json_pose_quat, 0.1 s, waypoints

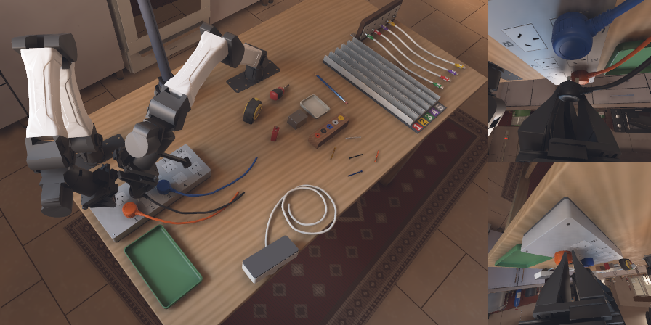R 262 -331 858, 29 54 -79, -89 45 -2, 10. L 280 -261 887, -6 -70 -72, 96 -25 16, 36. Camera 783 -365 1761, -40 37 -84, 60 80 6
{"right": {"position": [0.262, -0.331, 0.858], "rotation": [0.281, -0.499, 0.804, 0.163], "gripper": 0.010}, "left": {"position": [0.280, -0.261, 0.887], "rotation": [0.286, 0.750, 0.543, -0.246], "gripper": 0.036}}

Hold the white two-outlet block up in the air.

{"right": {"position": [0.275, -0.329, 0.900], "rotation": [0.323, -0.485, 0.796, 0.164], "gripper": 0.033}, "left": {"position": [0.286, -0.241, 0.942], "rotation": [0.313, 0.744, 0.534, -0.254], "gripper": 0.027}}
